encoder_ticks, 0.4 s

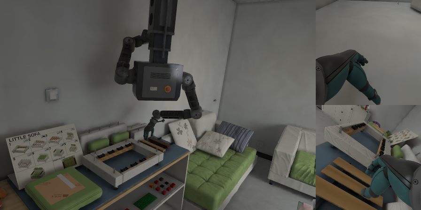R joints 3 34 -60 111 54 -68 -72, 169 -32 122, -1 0 -100, -56 83 0, 46, tips 15 16 124, 24 77 126, 6 77 125, -10 41 66. L joints 133 -8 -84 68 57 -89 19, 529 -138 911, 67 51 -54, -71 65 -27, 96, tips 15 12 123, 21 -106 124, 4 -106 125, -13 -107 122. Torso joints 584. Base. Camera -1442 463 864, 92 -31 -25, -30 -95 9
2077,2432,1365,3305,2667,1275,1227,46,15,16,124,24,77,126,6,77,125,-10,41,66,3565,1953,1096,2818,2701,1038,2270,96,15,12,123,21,-106,124,4,-106,125,-13,-107,122,584,0,0,2048

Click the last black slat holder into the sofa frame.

2081,2465,1386,3215,2744,1328,1105,46,15,17,125,24,77,126,6,77,125,-10,41,67,3565,1953,1096,2818,2701,1038,2270,96,15,12,123,21,-106,124,4,-106,125,-13,-107,122,584,0,0,2048
